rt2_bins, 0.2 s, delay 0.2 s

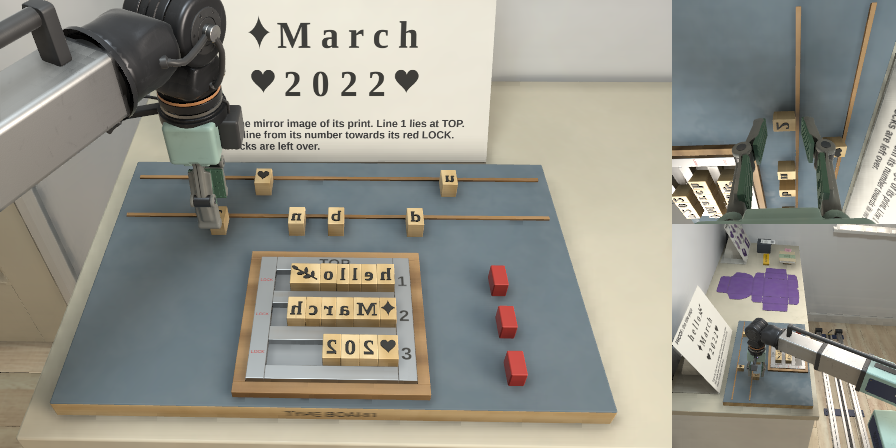R 382 638 67, 0 0 -100, -1 100 0, 40. Camera 551 103 584, -3 70 -72, 100 4 -1

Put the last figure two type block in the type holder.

0 128 128 126 128 128 128 148
